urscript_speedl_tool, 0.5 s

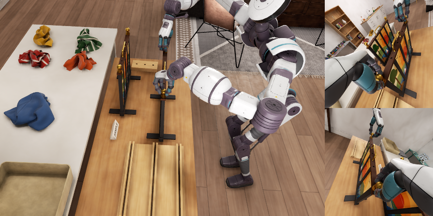R 64 1061 1735, 1 100 0, -47 1 -88, 17, tips 20 38 153, 33 76 155, 9 76 154. L 51 1059 1292, 0 100 -1, 71 -1 -70, 18, tips 22 -38 153, 33 -77 154, 8 -76 154. Base. Camera 1453, 3 67 74, 100 -4 0

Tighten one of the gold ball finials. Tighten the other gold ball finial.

speedl(in_tool([0.002, 0.000, 0.002, 0.00, 0.01, 1.33]), a=5) # right
rq_move(250) # right
set_thumb([0.000, 0.000, 0.000]) # right
set_index([0.000, 0.000, 0.000]) # right
set_middle([0.000, 0.000, 0.000]) # right
speedl(in_tool([-0.001, -0.002, 0.001, 0.00, 0.00, 1.30]), a=5) # left
rq_move(248) # left
set_thumb([-0.002, 0.000, -0.001]) # left
set_index([-0.001, 0.002, -0.001]) # left
set_middle([0.000, 0.000, 0.000]) # left
set_base([0.000, 0.000, 0.000])
